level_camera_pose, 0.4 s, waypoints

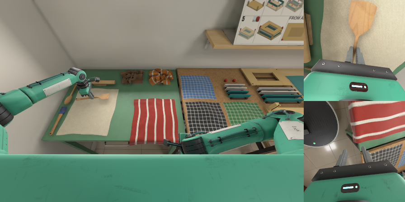R 150 631 156, 1 96 29, 1 -29 96, 46. L -433 674 506, 0 100 -1, 13 -1 -99, 10. Base. Head 0 55. Camera 1507, 0 82 57, 100 0 0
R538658289501596529501471596046 L392669376500600499513499401010 B500500500 E500500

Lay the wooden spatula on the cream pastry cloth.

L391676377500600500501500400007 B501500500
